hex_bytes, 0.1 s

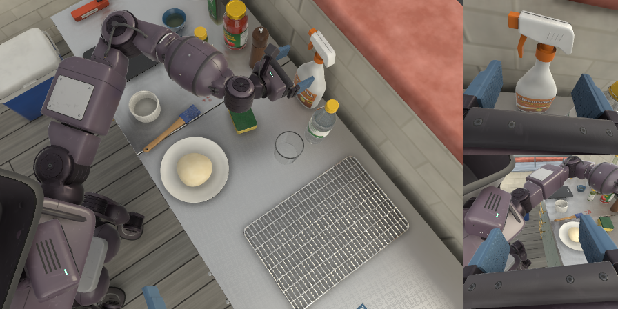R -184 657 -68, -42 18 89, 87 -21 45, 94. L 158 806 483, 83 17 53, 53 2 -85, 94. Camera 1899, -1 95 30, 100 1 0

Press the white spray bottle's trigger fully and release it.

8008007FF8008008000007BE7EE8AC80080080015D
